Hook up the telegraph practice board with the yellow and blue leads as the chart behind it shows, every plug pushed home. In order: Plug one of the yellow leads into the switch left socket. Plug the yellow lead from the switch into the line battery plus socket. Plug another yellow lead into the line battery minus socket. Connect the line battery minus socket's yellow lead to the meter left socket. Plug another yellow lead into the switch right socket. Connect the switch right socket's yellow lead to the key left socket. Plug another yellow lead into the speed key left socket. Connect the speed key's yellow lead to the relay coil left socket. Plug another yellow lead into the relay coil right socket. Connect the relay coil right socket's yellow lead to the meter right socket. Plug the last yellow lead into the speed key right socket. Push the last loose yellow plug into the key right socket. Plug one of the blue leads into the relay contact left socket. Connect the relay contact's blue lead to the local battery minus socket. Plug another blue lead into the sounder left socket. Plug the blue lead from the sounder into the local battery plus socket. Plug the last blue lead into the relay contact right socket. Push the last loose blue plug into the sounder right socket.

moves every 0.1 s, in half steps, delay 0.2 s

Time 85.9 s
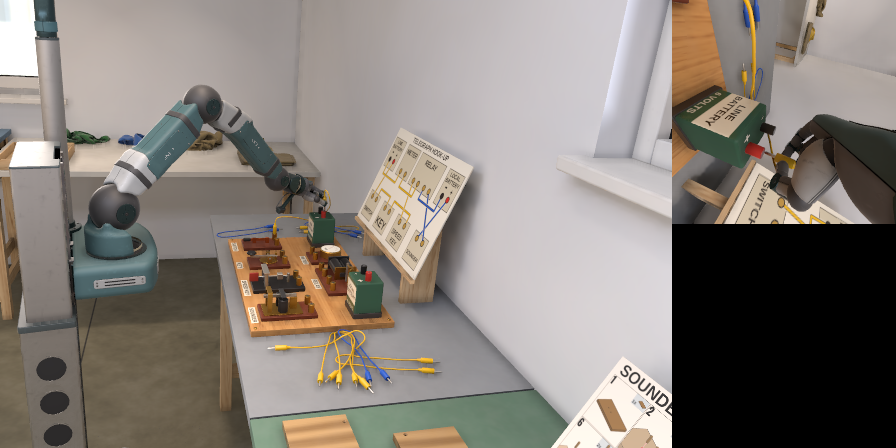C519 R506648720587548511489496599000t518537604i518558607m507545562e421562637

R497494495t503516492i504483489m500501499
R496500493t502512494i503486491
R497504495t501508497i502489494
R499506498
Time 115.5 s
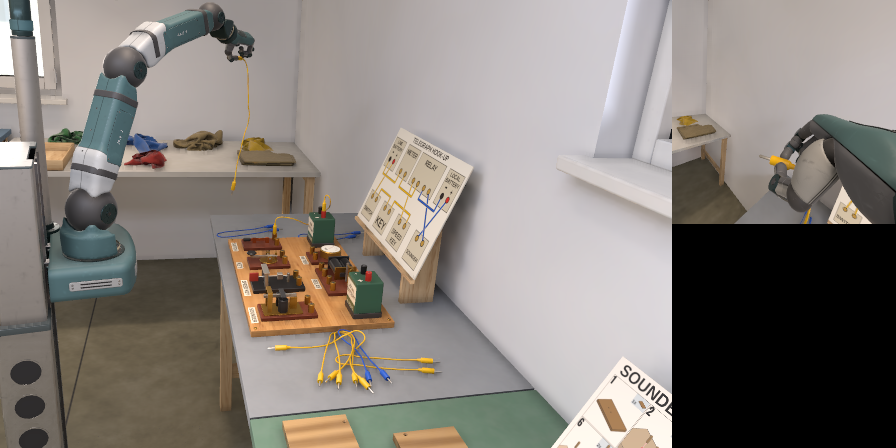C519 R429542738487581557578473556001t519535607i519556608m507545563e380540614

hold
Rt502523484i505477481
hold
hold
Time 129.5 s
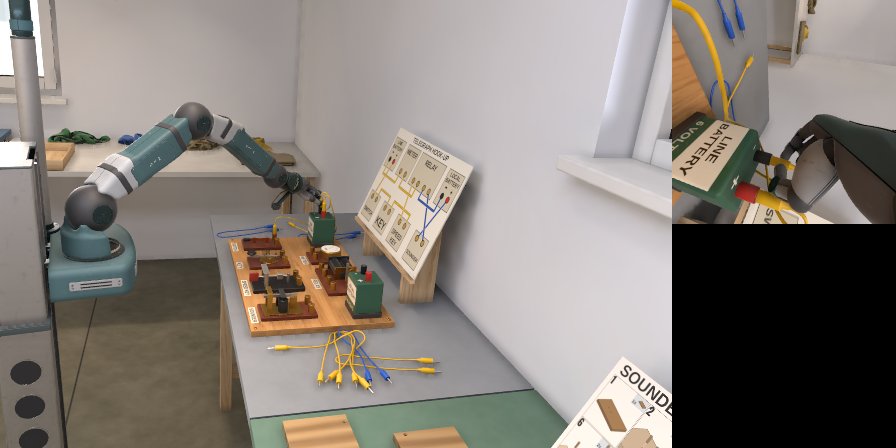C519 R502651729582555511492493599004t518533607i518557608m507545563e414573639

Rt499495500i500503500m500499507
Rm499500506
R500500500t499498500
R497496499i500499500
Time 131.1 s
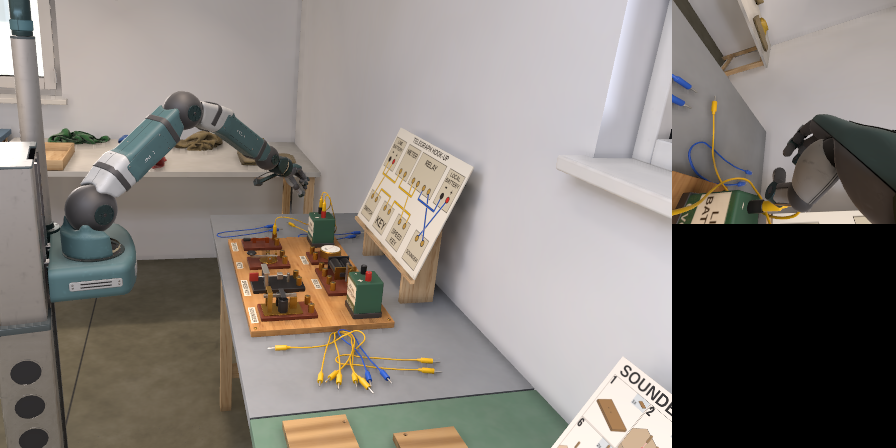C519 R486645736555582515516472595011t517528606i518565608m506543574e408567639

R471524527518524541500
R471526527518524541500
R471528527518526541500
R473528526517526539500
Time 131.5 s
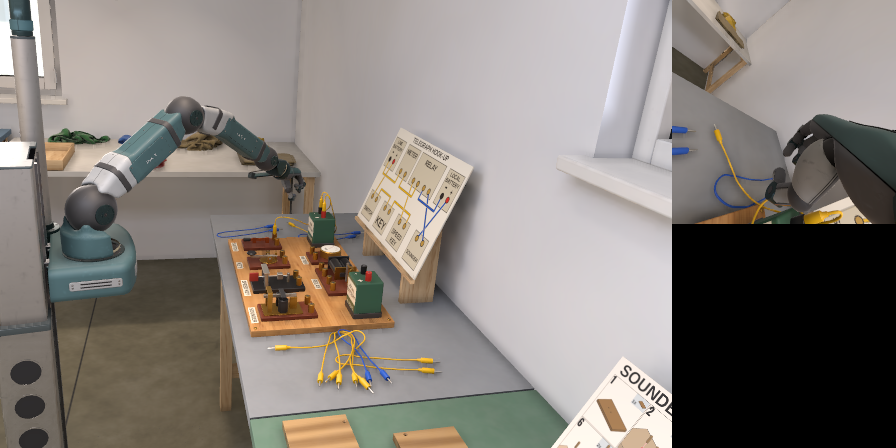C519 R479651742530593519541469586011t517528606i518565608m506543574e408571642

R473528526517526539500
R470530525515528540500
R470530525514528538500
R472530524513528536500
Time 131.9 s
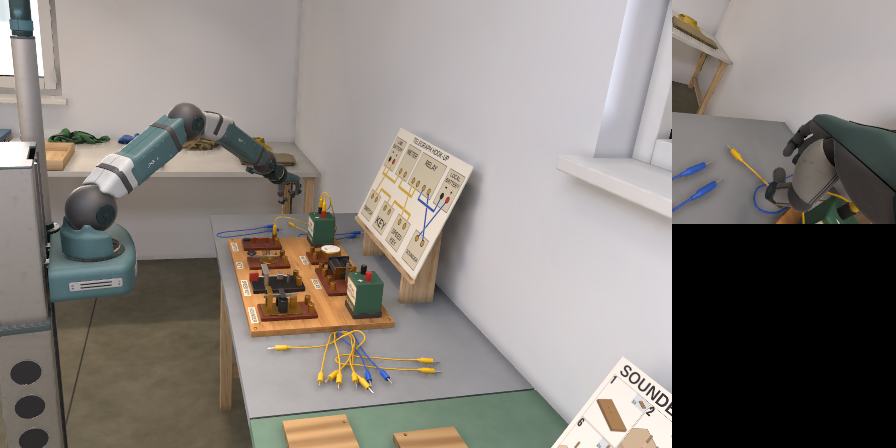C519 R472658748506596528566475571011t517528606i518565608m506543574e408576646

R476526522511526533500
R480520518508522527500
R486514512506516519500
R489510508504510511500
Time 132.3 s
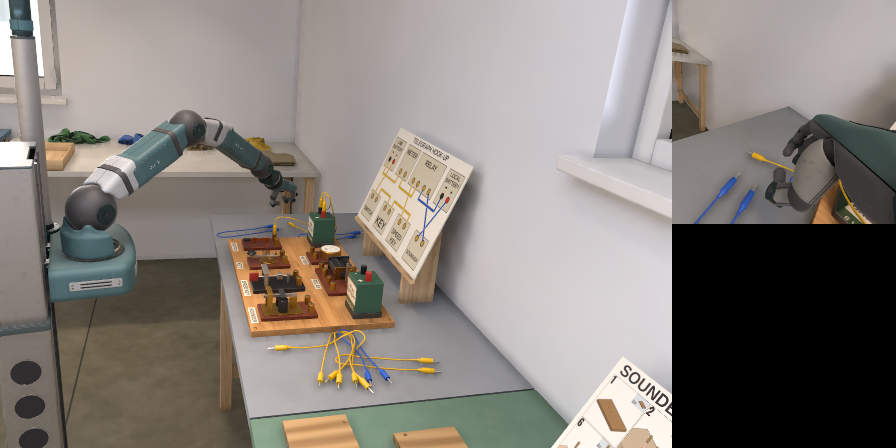C519 R465664754487592537584491554011t517528606i518565608m506543574e407581650

R490508508503504505500
R492506507
R496504505
hold
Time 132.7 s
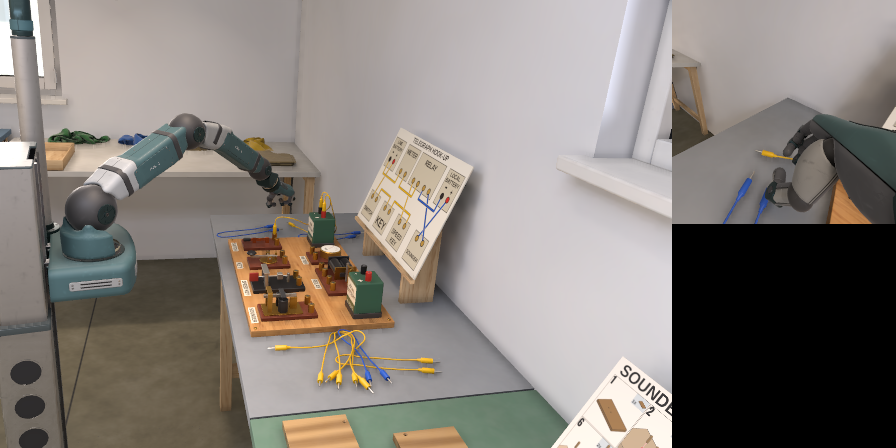C519 R462667757480589542589498546011t517528606i518565608m506543574e407583651

hold
hold
B505500500
B516500500
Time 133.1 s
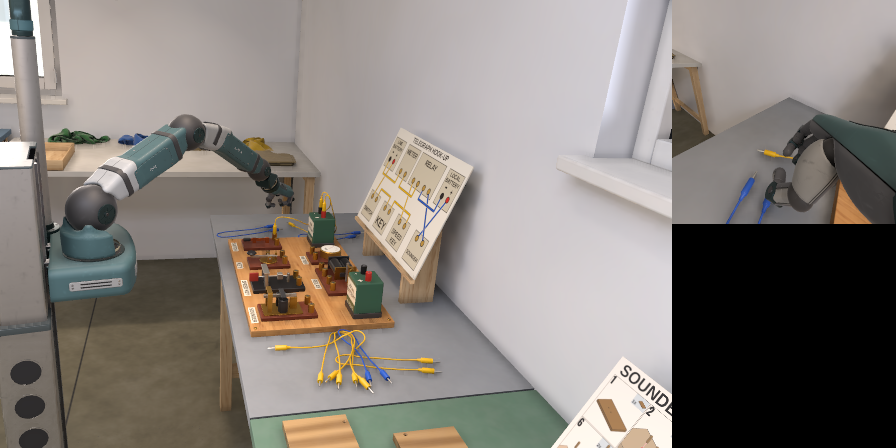C519 R462667757480589542589498546011t517528606i518565608m506543574e407584651

B526500500
B526500500
B514500500
hold
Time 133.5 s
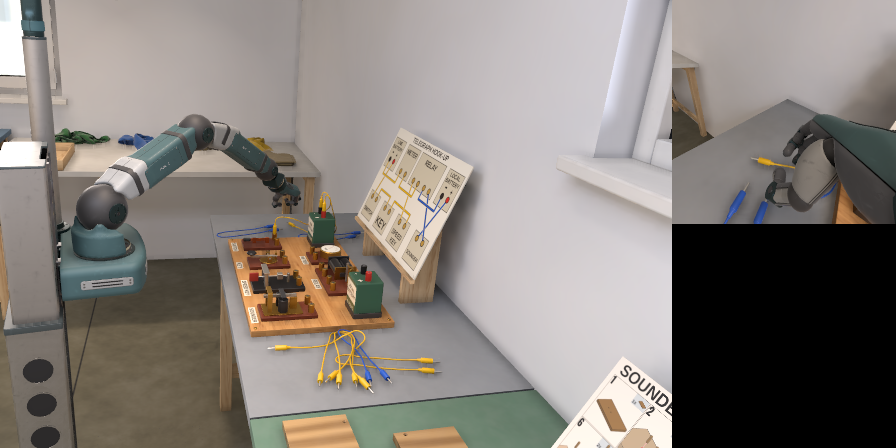C519 R469667760480589542589498546011t517528606i518565608m506543574e412584654

hold
hold
hold
hold
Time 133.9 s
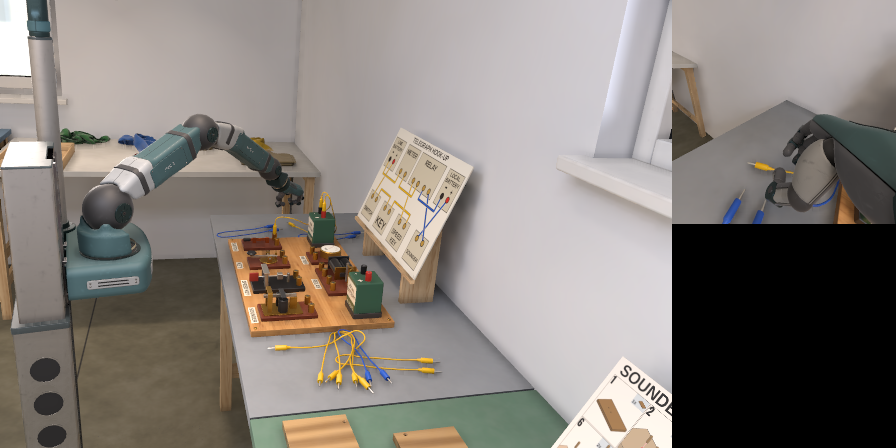C519 R470667761480589542589498546011t517528606i518565608m506543574e416584655

hold
hold
hold
hold
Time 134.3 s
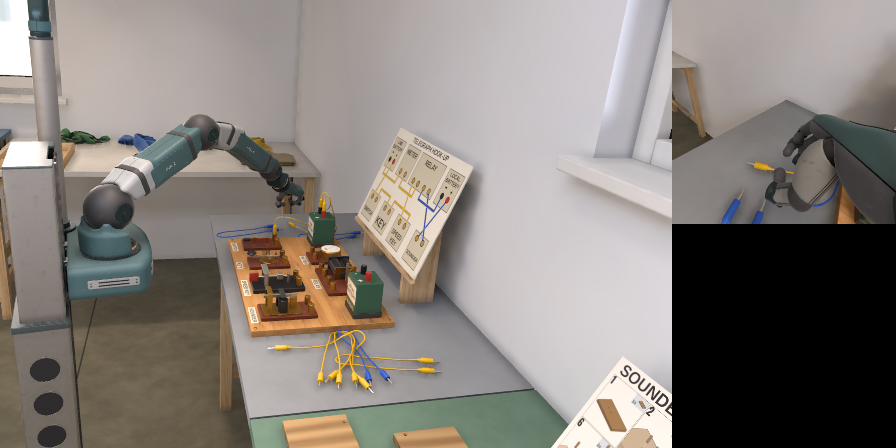C519 R471667761480589542589498546011t517528606i518565608m506543574e416584655

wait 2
R503516510
R505530522500498500500
R508542532
R510546535
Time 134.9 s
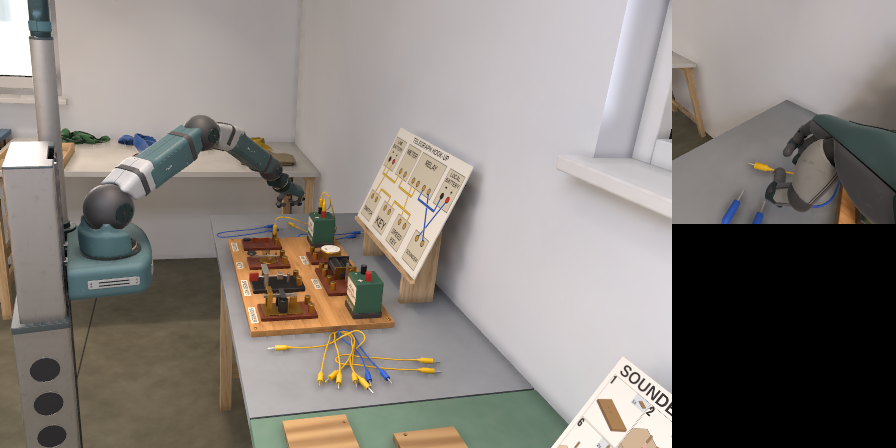C519 R471668762480589542589498546011t517528606i518565608m506543574e416585656

R510548535
R509548534502498499500
R507550530
R506550524
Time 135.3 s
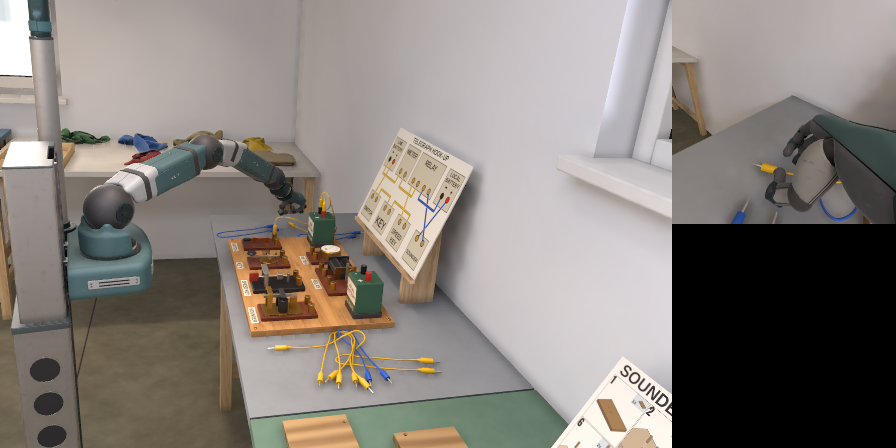C519 R473678769479589541588498547011t517528606i518565608m506543574e418601661

R504540511
R502526504500500500500
R500512500
R500510500
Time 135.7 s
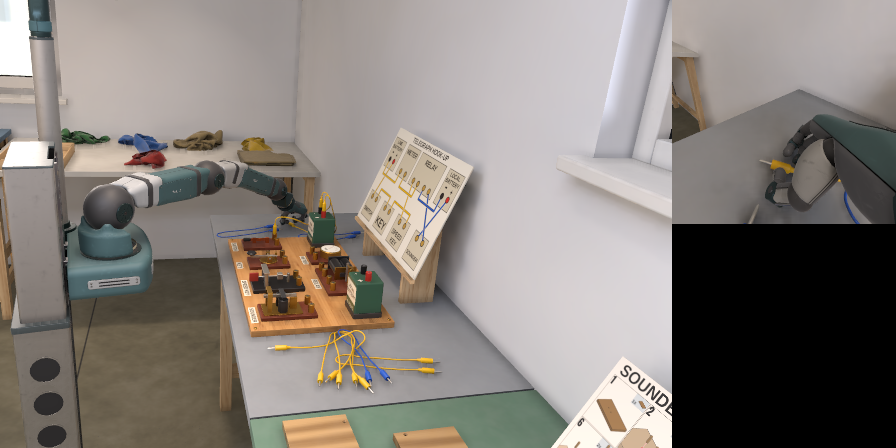C519 R474689774479589541588498548011t517528606i518565608m506543574e418618663

hold
hold
hold
Rt500504500i500495500
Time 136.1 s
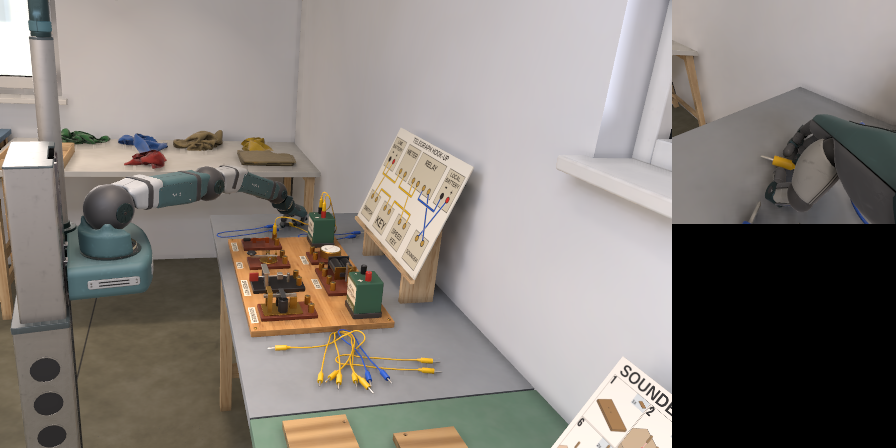C519 R474691775479589541588498548011t517528606i518565608m506543574e418622663

hold
R501502497
Rt500502500i500498500
Rt500502500
Rt499500500i500499499
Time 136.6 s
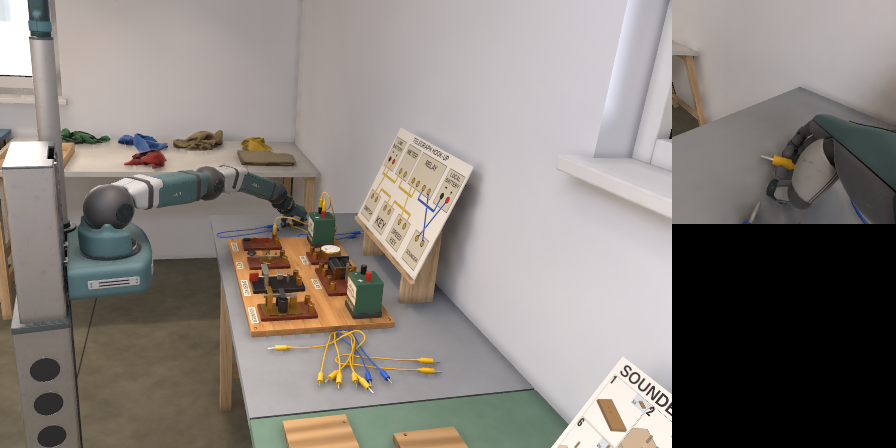C519 R474691774479589541588498548006t518532606i518561608m506543574e418621663

R501500502t500502499i501495498m500500499
Rt500506497i501492496m500500497
Ri501492497m500500497
Rt500500499i500498499m500500497
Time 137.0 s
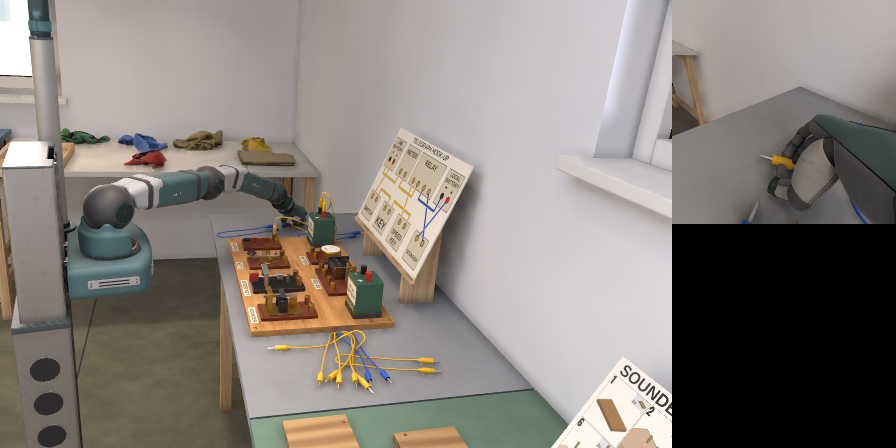C519 R474691774479589541588498548003t518533606i518560607m506543574e418622663

Rt500499500i500500501m500500497
Rm500500497
Rt500501500i500499500m500500497
Ri500498499
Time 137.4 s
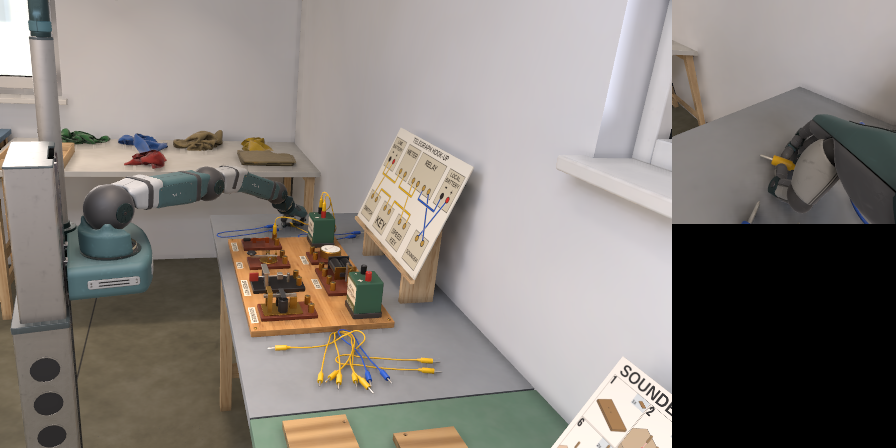C519 R474691775479589541588498548002t518533606i519557607m506543570e418622663

R500500500506506503500m500501500
R505502502518516508500i500498500m500500501
R509500504527522512500i500499500m500500502
R509502504530522513500m500500502
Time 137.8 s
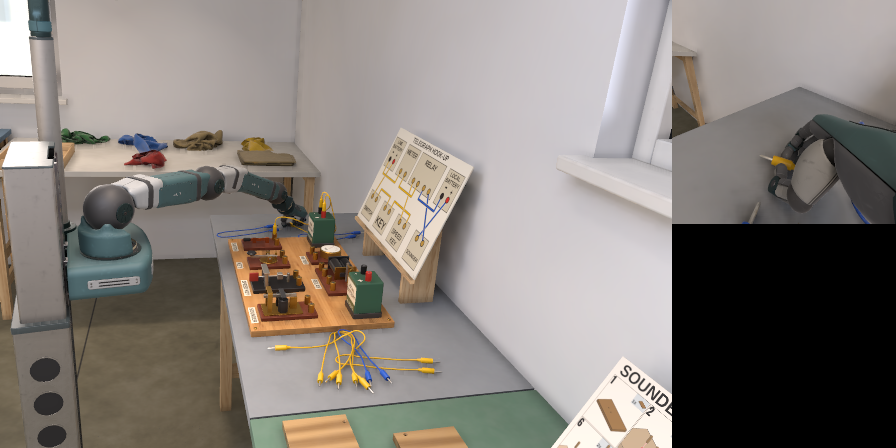C519 R474691775479588543588498547002t518534606i518557607m506544567e418621663

R509502504532520512500t499500500m500500502
R508502502534520511500m500500502
R505502502527514508500m500500502
R503502501m500500502
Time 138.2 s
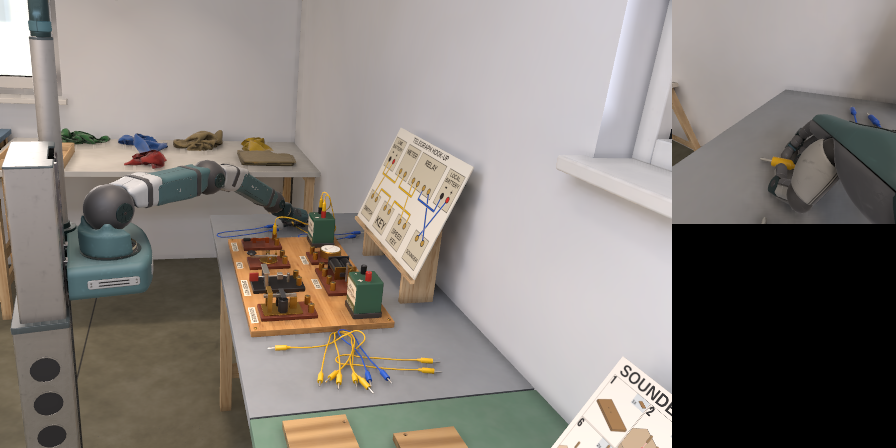C519 R476690776481574564595498531002t518534606i518558608m506543569e419617662

Rm500500502
R500502500500500500500
hold
hold
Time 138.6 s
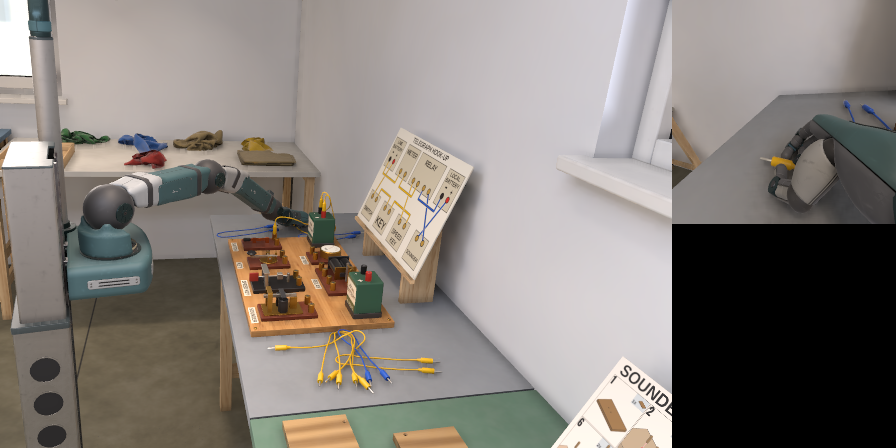C519 R477690777482565574597498525002t518533606i518558608m506543571e419617662

Rt500506498i501493497
Rt502514493i503486492m500501499
Rt503522487i505480486m500500497
Rt503524484i505479484m500500497
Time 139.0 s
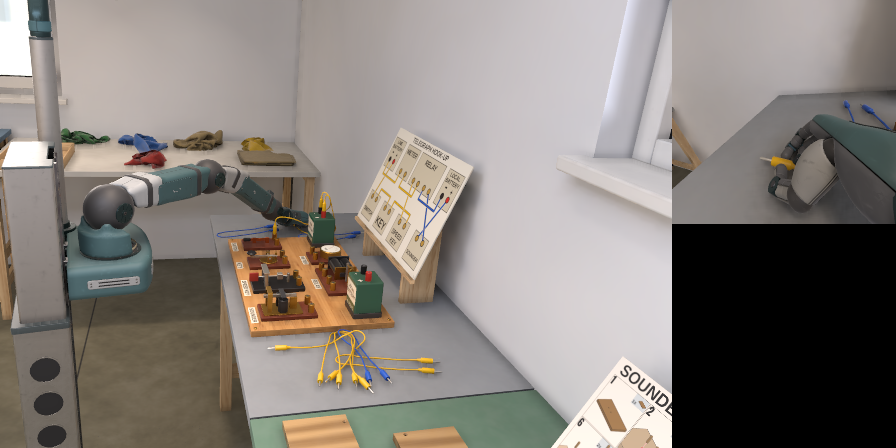C519 R477690777482565574597498525001t518534606i518557608m506543571e419616662

Rt503524484i505478484m500500497
Rm500500497
Rm500500497
Rt503524483m500500497
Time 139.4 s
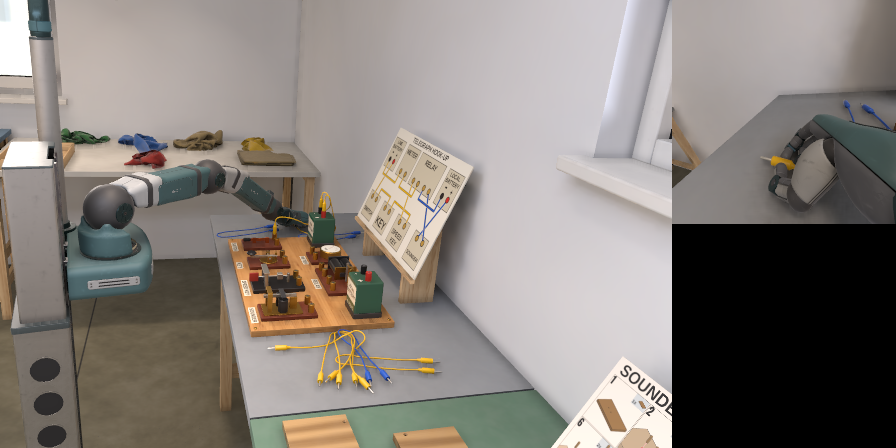C519 R477690777482565574597498525000t518535606i519556608m506543568e419617662

hold
R501500502
R501496502i506478482m500501499
R500490500
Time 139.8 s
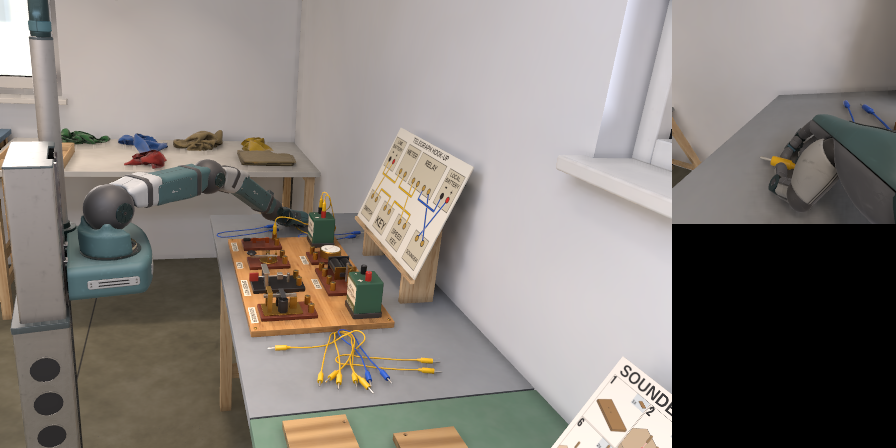C519 R477690777482565574597498525000t518535607i519556608m507543564e419616662

R500480500t502522485i505479484m500501499
R500468500t501518488i504482487m500501498
R500460500t501515491i503485490m500501498
R500464500t501511494i503488493
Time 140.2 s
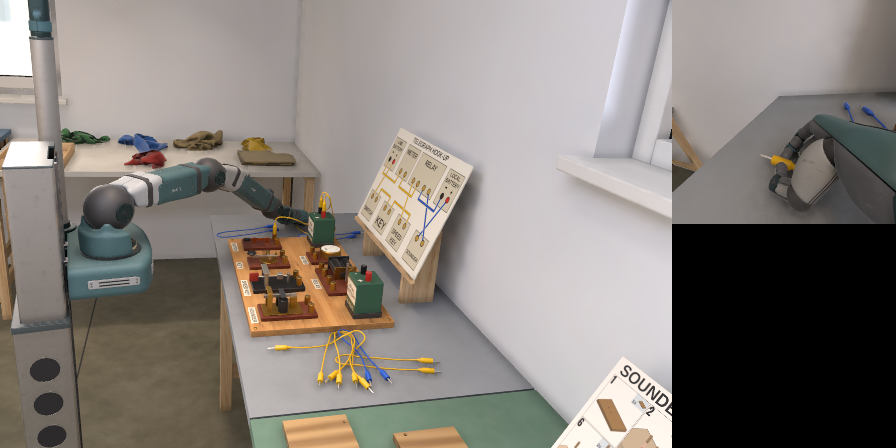C519 R477688777482565574597498525000t518535606i518556608m507544563e419615662

R500468500
R500478500m500500501
hold
Rt501513493i503488492
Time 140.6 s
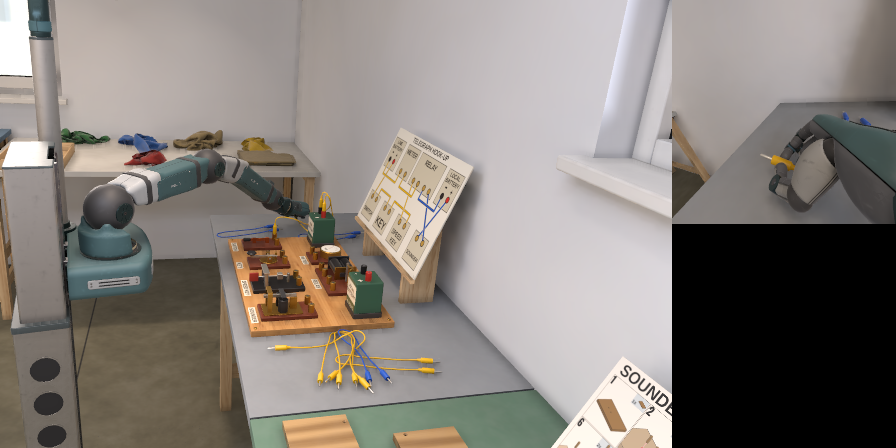C519 R477680777482565574597498525001t518535607i518556608m506545561e419608662

Ri503487492
Rt501513492
R500490496t501514492i503486491
R500474487t501515491
R497452474500502500500i503485490
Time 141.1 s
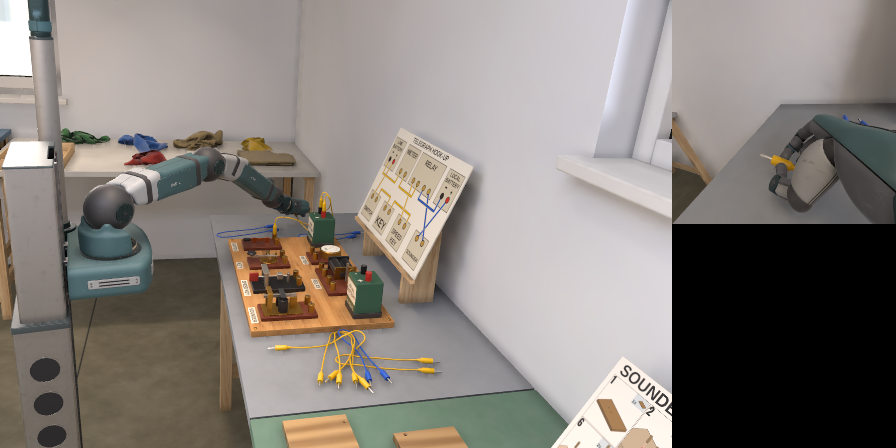C519 R477679777482565574597498525001t518535607i518556608m506545562e419607662

R496432463
R497418454496498493500t501517490i503484489
R496408447492494486500t502519488i504482487
R495404441487490480500t502521486i504480485
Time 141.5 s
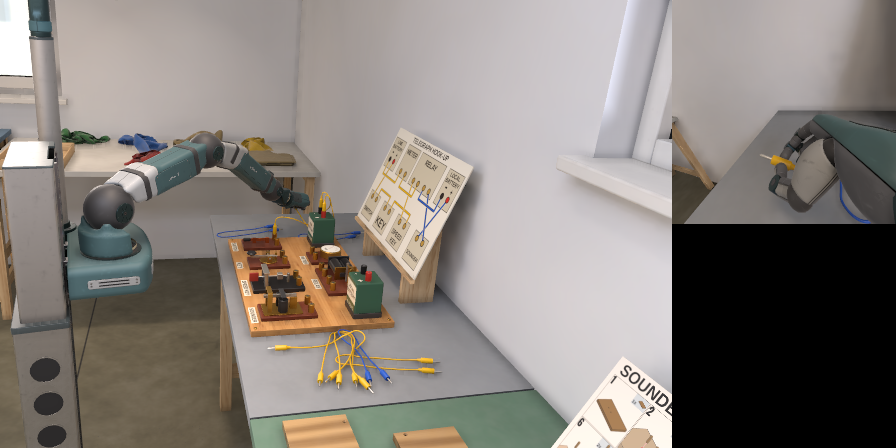C519 R476669772483565574597498524001t518535606i519556608m506545562e418594659

R496406438484488475500t503523484i505478483
R499412439482486471500t503524483
R500418441481484469500
R500426441477482467500
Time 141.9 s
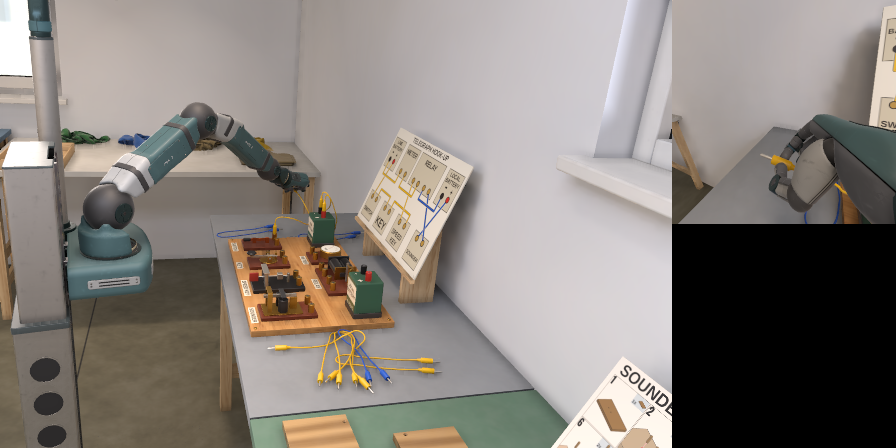C519 R476649759489572568594486531001t518535606i519556608m506545562e414573649

R501434440476482465500
R502444444477482467500
R500458454480484472500
R501472465485488476500t502522485i505479483
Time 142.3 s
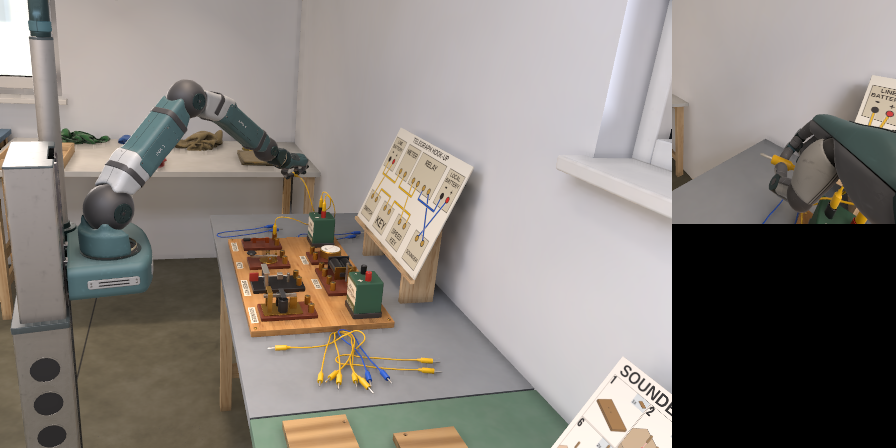C519 R477633745501583555583469545000t518535606i518556608m506545562e410558637

R503482476489492483500t501518488i504482487m500500499
R501488486492494490500t501515491i503485490m500500498
R501494493494496494500t500511494i502488493m500500499
R502498495
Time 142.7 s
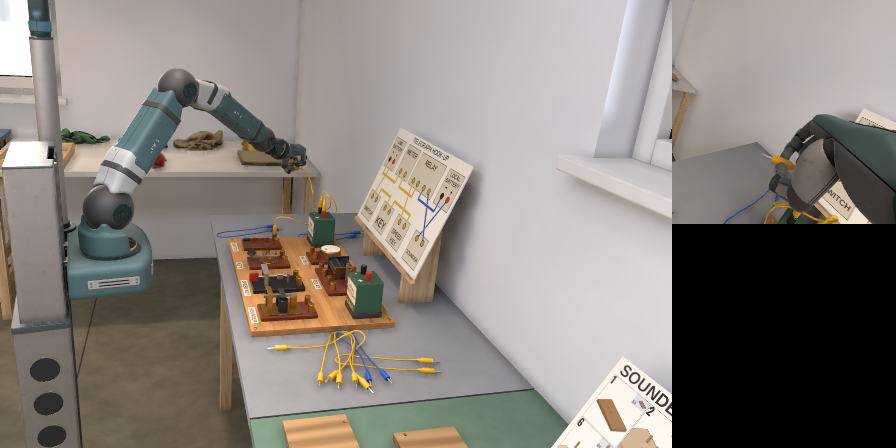C519 R478627737512588546572460557000t518535606i519556608m506545562e406552631

R501498497i500488492m500500501
hold
Rt504512493i497490493m500500501
hold
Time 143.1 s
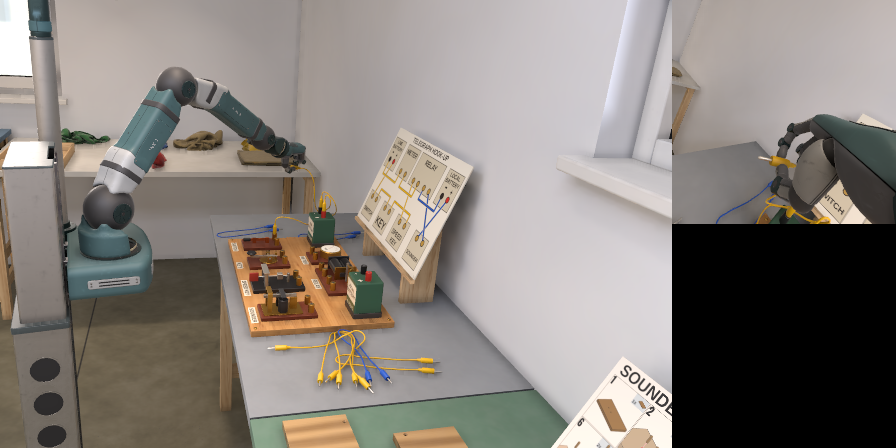C519 R478626735514589544570460559000t515535607i524555608m506545561e406551630

hold
R501494490496496493500
R502490478490492485500
R505486468485488476500
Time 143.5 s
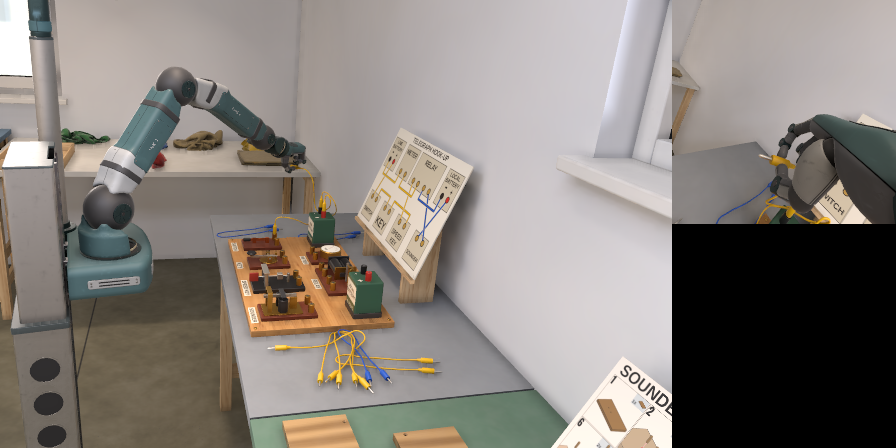C519 R478626735514589544570460559000t516535607i524555608m506545562e406551630

R506486460479484470500
R507488455476482465500t505512493
R509494450472480461500
R511502449469480460500
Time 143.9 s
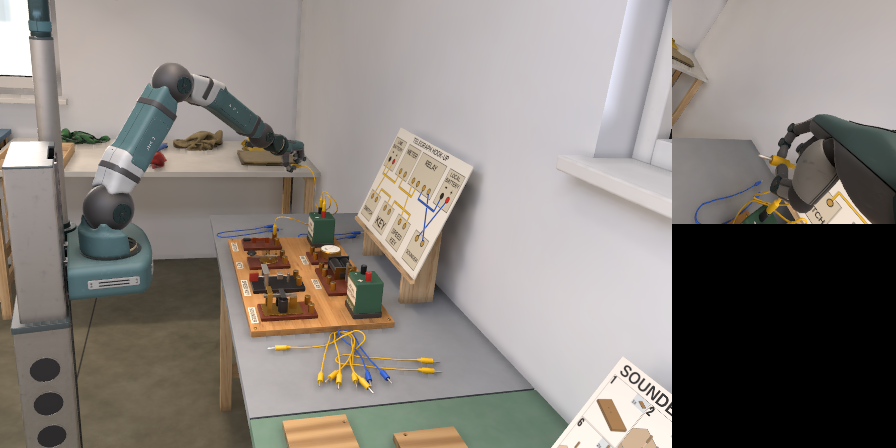C519 R479623729525590536557456569000t516535607i524554608m506545562e404548626

R513510449470480462500
R515520453472482461500
R518530454471482459500
R520542453469482460500t504513493i497489493
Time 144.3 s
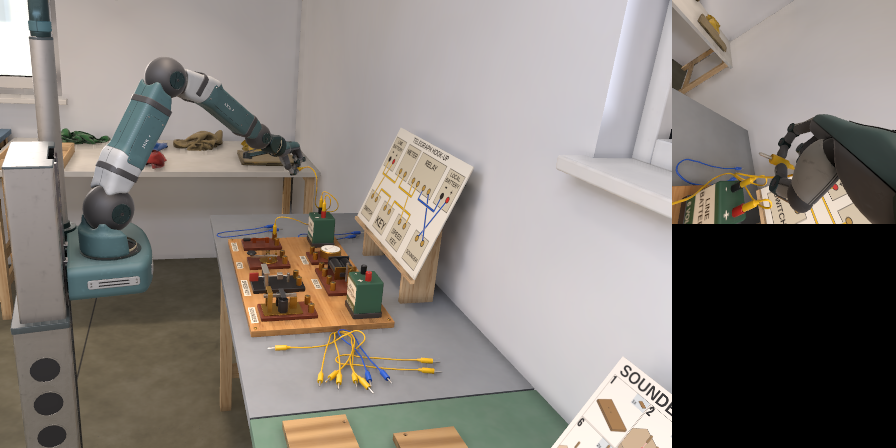C519 R482623717548585522533460586000t518535607i524555608m506545562e402545621

R522552452468484463500
R525564454469486464500
R526576456469486464500t503512493i501490494
R529590457470488466500
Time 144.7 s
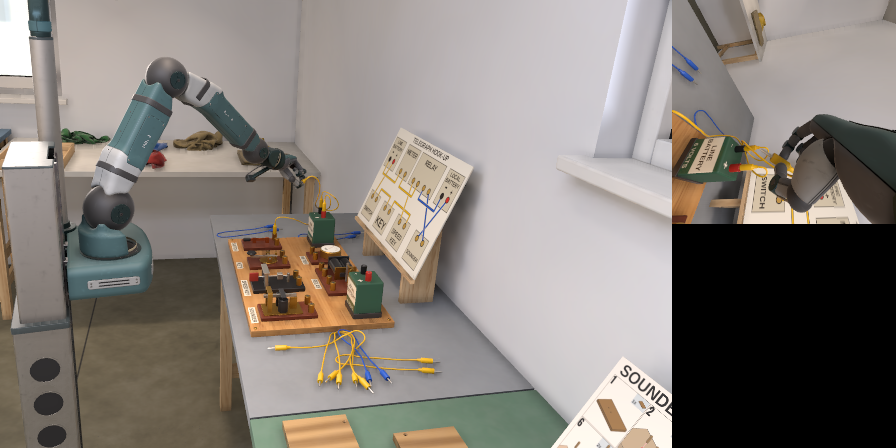C519 R487631707569571512510474596001t519535606i519555608m506545562e403545620

R531598460476492472500
R529594466484498484500
R527582474493502492500
R518560483
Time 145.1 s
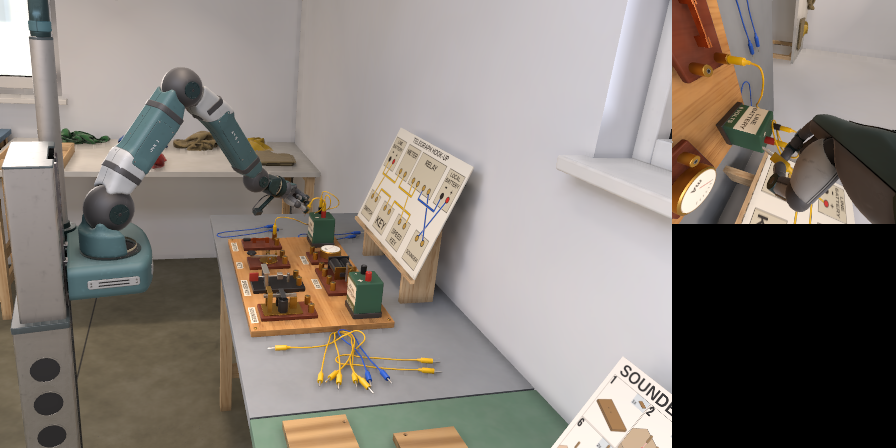C519 R493650698584554506497494600001t520535606i518555608m506545562e412552626

R511540487500504500500
R507524492
R504514495
R502506499
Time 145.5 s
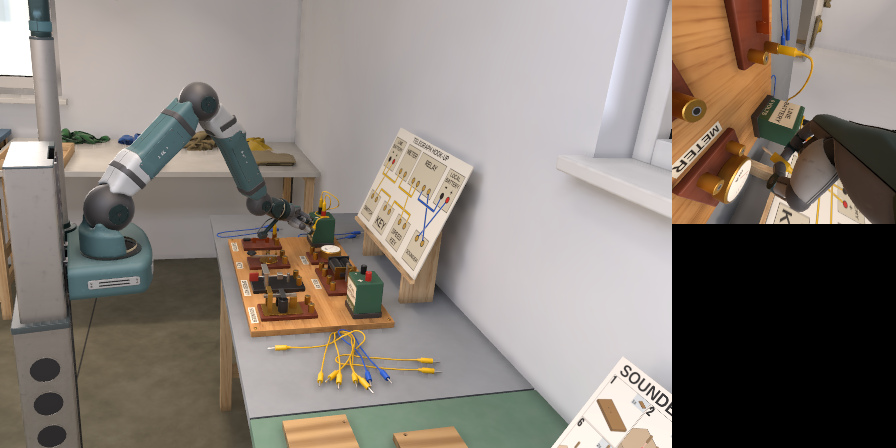C519 R498664694586551503498497600001t521535606i519555608m506545562e420560631

R500504500
hold
hold
hold
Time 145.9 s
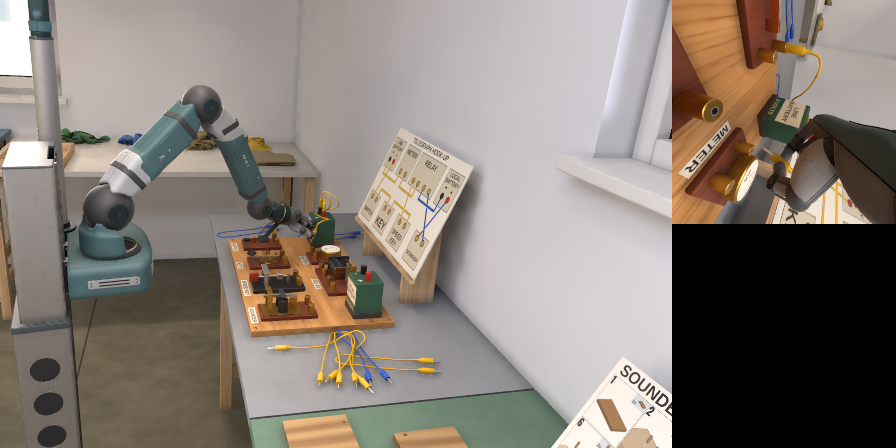C519 R498666693586551502499497600001t521535606i519555608m506545562e421561631

hold
R507506501492496490500
R513512500487492484500t500512494
R511512499490494490500
R504510500495498496500
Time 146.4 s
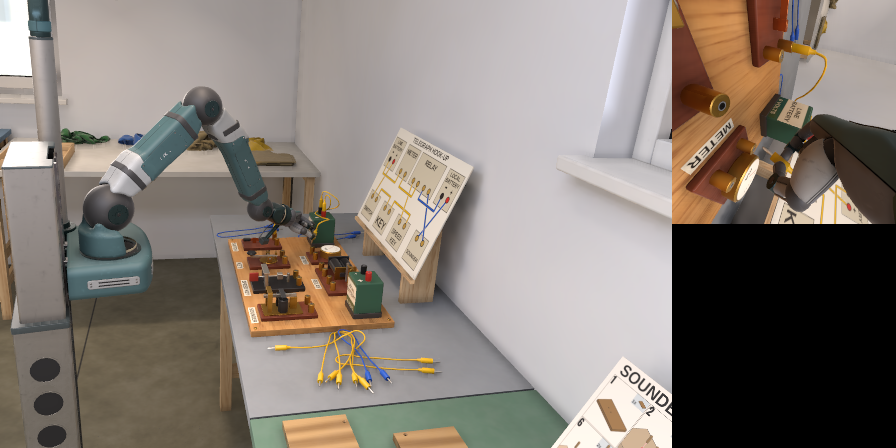C519 R499667693588547503496501600001t521535606i519555608m506545562e422562632

R500508500
R500506500
R500506500
R499508498
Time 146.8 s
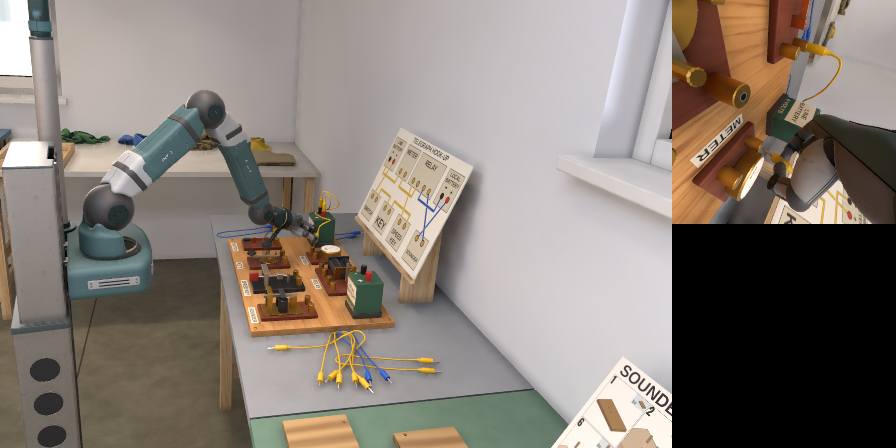C519 R500669693590544503495504600001t520535606i519556608m506545562e423564633

Rt501514492i503487491
R500508500t502516491i504485490
Rt502519489i504483488
R499508498t503521487i505481486
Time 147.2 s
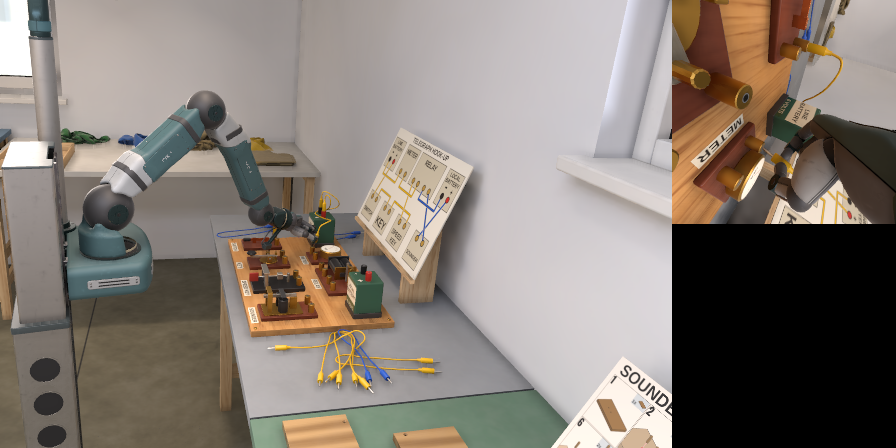C519 R500669693590544503495504600000t519535606i519556608m506545562e424565633

Rt503523485i505479484
Rt503524484i505478483
hold
R499504498
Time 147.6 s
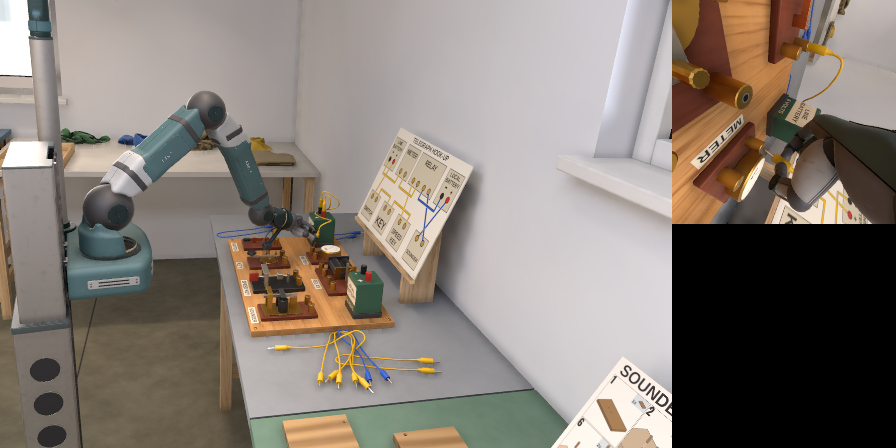C519 R500669693590544503495504600000t518536606i519556608m506545562e424565633

R499500498
R499496498
R499494498
R501496502
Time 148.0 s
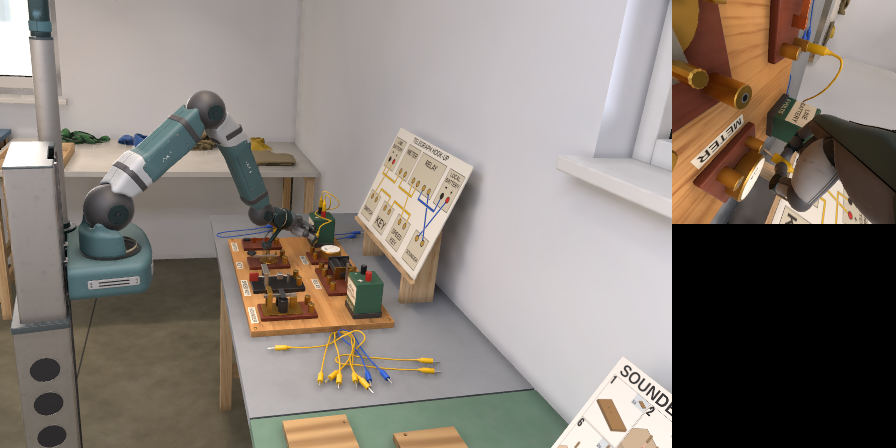C519 R500669693589545503495504600000t518536606i519556609m506545562e424565633

R502500504
R502504504
R501506502
R500506500
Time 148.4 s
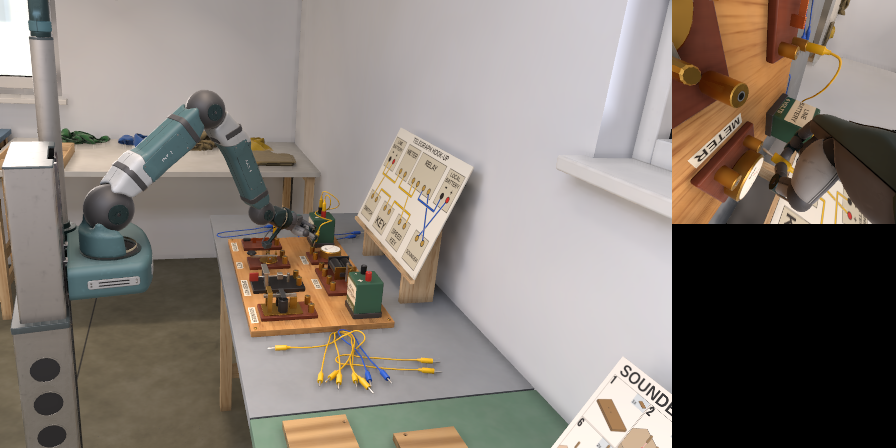C519 R501668693589545503495504600000t518536606i519556609m506545562e423564633

R500506500
R500508500
hold
hold
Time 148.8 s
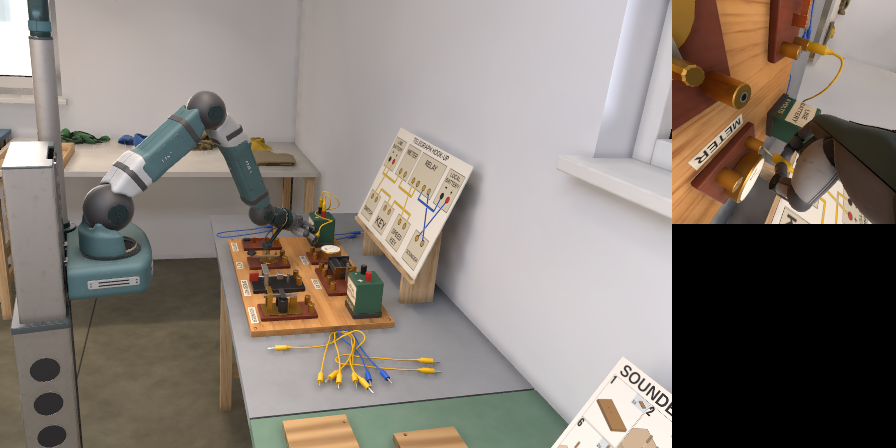C519 R501669694590544503495504600000t518536606i519556609m506545562e424565633

R500504500
R500500500
R499498498
R499494498
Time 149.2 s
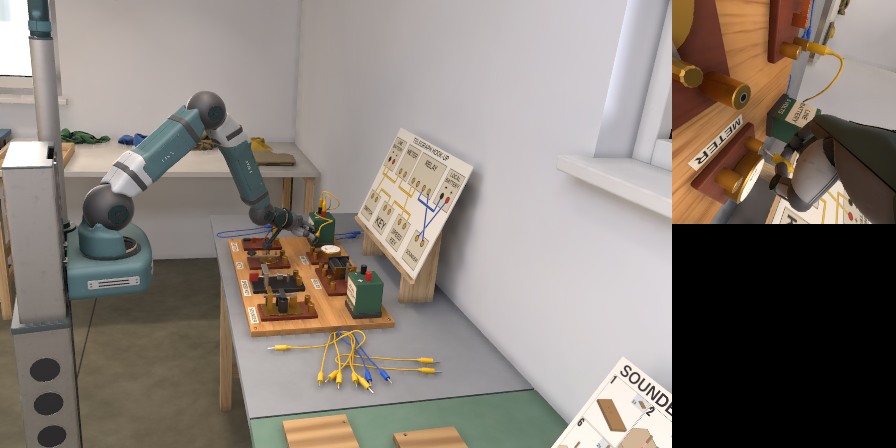C519 R501669694589545503495504600000t518536606i519556609m506545562e424565633

R498496496
R495500496
R495504496
R499506498
